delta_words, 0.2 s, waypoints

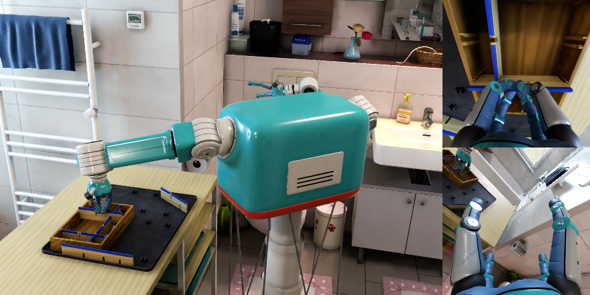R 140 554 1821, -93 30 20, 21 -1 98, 126, tips 0 -73 123, 72 0 123, 0 72 123, -72 0 123. L -420 880 1523, 1 100 2, -83 2 -55, 3, tips 0 7 124, 8 0 122, 0 -9 123, -10 0 124. Base. Camera 1754, 1 38 92, 100 -1 0

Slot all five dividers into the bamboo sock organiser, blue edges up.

R right 0 L right 1 down 12 near 1 tipaway 0 close 3t500474480i468502471m500532474r535502471
